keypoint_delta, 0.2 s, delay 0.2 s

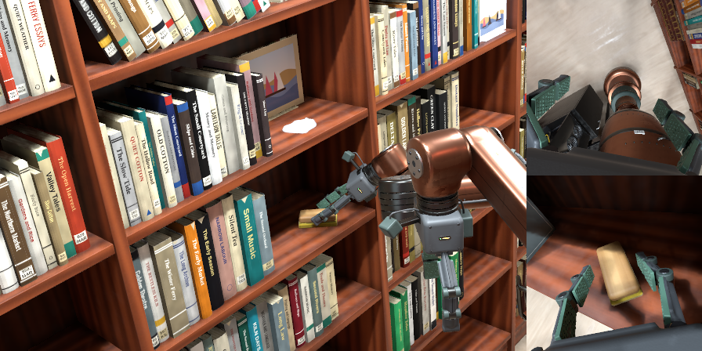R 37 988 1826, -79 59 19, 23 0 97, 78. L 201 738 1002, 0 100 0, 0 0 100, 138. Camera 1027, -6 42 90, 99 13 0

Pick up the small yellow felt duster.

R500500500513500553488499447 L500500500
